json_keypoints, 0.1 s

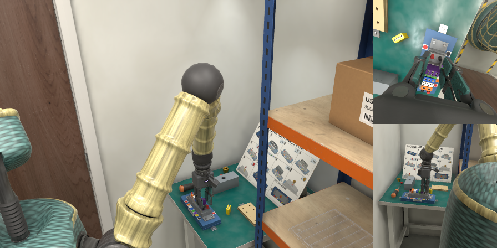R 541 -513 94, 1 0 -100, -34 94 0, 31. Camera -611 -378 1009, 90 -6 -43, -10 -99 -6
{"arm": {"points": [540.2, -513.2, 213.8, 549.6, -537.5, 93.9, 532.4, -489.2, 93.7]}}

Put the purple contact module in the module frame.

{"arm": {"points": [540.2, -513.2, 211.8, 544.4, -523.0, 91.8, 537.5, -503.7, 91.7]}}
